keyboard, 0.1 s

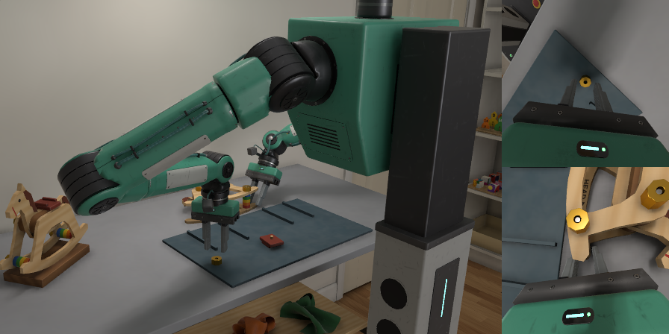R 22 655 1670, -32 84 -45, -82 0 58, 27. L -78 611 1246, 1 100 -1, -95 1 30, 34. Base. Camera 673, 1 31 95, 100 -2 0

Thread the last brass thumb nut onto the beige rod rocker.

R> x1 L> f3 w1 e2
